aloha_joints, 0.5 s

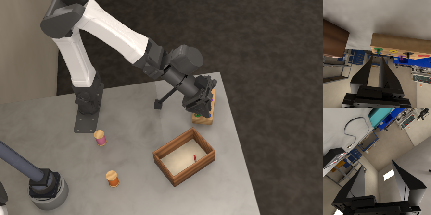R joints -57 -60 167 10 18 2, 270 -327 127, 95 27 -14, -18 87 46, 75. L joints 7 -3 136 0 85 -5, 429 245 44, 71 -18 -68, 24 97 0, 22. Camera 417 -472 1009, -10 60 -79, 100 5 -8
[0.117, -0.049, 2.381, -0.005, 1.478, -0.088, 0.29, -1.003, -1.047, 2.912, 0.176, 0.322, 0.039, 1.00]

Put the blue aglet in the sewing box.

[0.127, -0.041, 2.395, -0.029, 1.494, -0.088, 0.05, -1.003, -1.047, 2.912, 0.176, 0.322, 0.039, 1.00]
